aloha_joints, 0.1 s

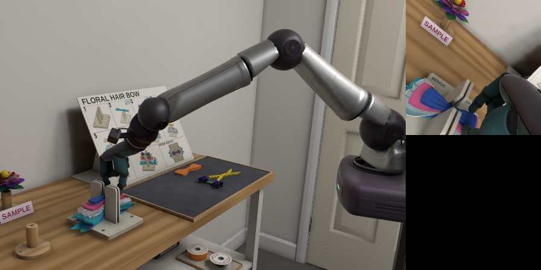R joints -23 56 10 61 130 -46 -105, 705 269 85, 0 0 -100, 95 -31 0, 10, tips 14 31 125, 15 66 126, 7 45 63, -10 43 56, -22 41 51. Torso joints 638. Base. Camera 246 1155 489, 25 -94 -25, -96 -27 5
[-0.406, 0.982, 0.181, 1.057, 2.270, -0.807, -1.828, 0.10, 0.014, 0.031, 0.125, 0.015, 0.066, 0.126, 0.007, 0.045, 0.063, -0.010, 0.043, 0.056, -0.022, 0.041, 0.051, 0.638, 0.000, 0.000, 0.000]

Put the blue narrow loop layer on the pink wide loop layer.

[-0.406, 0.982, 0.181, 1.058, 2.270, -0.807, -1.828, 0.59, 0.014, -0.007, 0.124, 0.015, 0.097, 0.126, 0.007, 0.043, 0.069, -0.010, 0.041, 0.062, -0.021, 0.040, 0.055, 0.638, 0.000, 0.000, 0.000]
